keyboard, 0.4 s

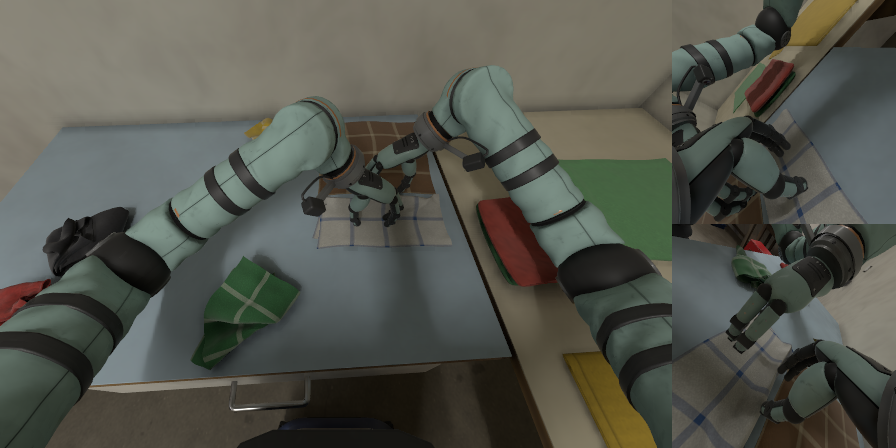R 98 391 360, -2 100 0, -100 -2 0, 39, tips 13 13 104, 18 65 105, 3 65 105. L 64 391 282, 0 100 0, -100 0 -6, 39, tips 12 -14 105, 18 -65 105, 3 -65 106. Base. Head 0 38. Camera 566, 0 82 58, 100 0 0

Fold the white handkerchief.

R> a12 f12 s1 q1 x1 L> d16 f12 w3 e2
